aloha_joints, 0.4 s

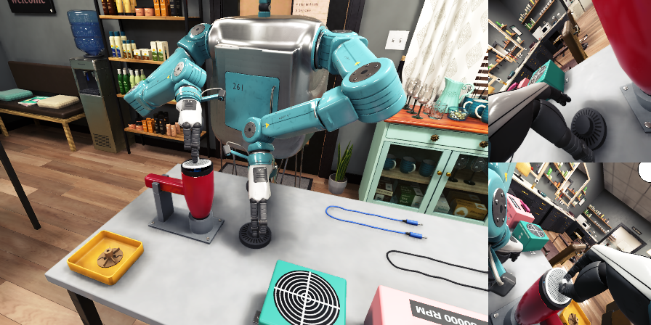R joints 58 20 -64 121 25 -79 46, 450 34 224, 21 16 -96, 79 55 27, 1, tips 16 35 124, 16 57 125, 7 45 63. L joints 90 31 -124 122 39 -91 140, 403 182 67, 0 0 -100, -81 -58 0, 96, tips 15 11 123, 23 -102 125, 7 -104 126. Torso joints 362. Base. Camera 873 420 518, -76 -44 -48, -51 86 1
[1.567, 0.539, -2.159, 2.126, 0.683, -1.580, 2.452, 1.00, 0.015, 0.011, 0.123, 0.023, -0.102, 0.125, 0.007, -0.104, 0.126, 1.009, 0.353, -1.110, 2.105, 0.433, -1.382, 0.802, 0.01, 0.016, 0.035, 0.124, 0.016, 0.057, 0.125, 0.007, 0.045, 0.063, 0.362, 0.000, 0.000, 0.000]

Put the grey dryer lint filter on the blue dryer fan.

[1.567, 0.539, -2.159, 2.126, 0.684, -1.580, 2.452, 1.00, 0.015, 0.010, 0.123, 0.024, -0.104, 0.125, 0.007, -0.105, 0.126, 1.109, 0.254, -1.090, 1.930, 0.650, -1.521, 0.736, 0.00, 0.018, 0.045, 0.121, 0.018, 0.048, 0.122, 0.007, 0.045, 0.063, 0.361, 0.000, 0.000, 0.000]
